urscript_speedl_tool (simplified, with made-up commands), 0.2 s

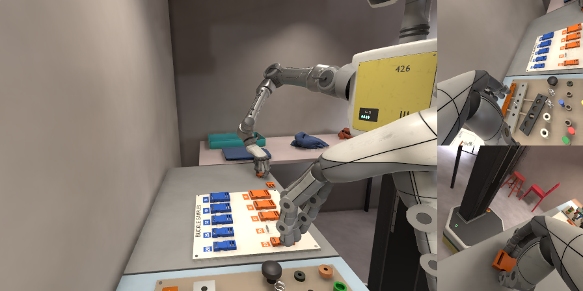R 197 408 1064, 0 100 0, 52 0 -85, 30, tips 15 26 134, 26 72 135, 7 72 135, -11 43 71. L 133 158 195, 0 100 0, 74 0 -67, 104, tips 9 10 133, 25 -112 135, 6 -113 135, -11 -113 131. Base. Camera 1224, -1 23 97, 100 4 0

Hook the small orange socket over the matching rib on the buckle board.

right: speedl(in_tool([-0.001, 0.004, -0.006, 0.00, 0.00, 0.00]), a=5)
right: rq_move(223)
right: set_thumb([0.000, 0.025, -0.005])
right: set_index([-0.003, -0.018, -0.003])
right: set_middle([0.000, -0.010, 0.000])
right: set_ring([0.001, -0.004, -0.013])
left: speedl(in_tool([0.000, 0.000, 0.000, 0.00, 0.00, 0.00]), a=5)
left: rq_move(0)
left: set_thumb([0.000, 0.000, 0.000])
left: set_index([0.000, 0.000, 0.000])
left: set_middle([0.000, 0.000, 0.000])
left: set_ring([0.000, 0.000, 0.000])
set_base([0.000, 0.000, 0.00])
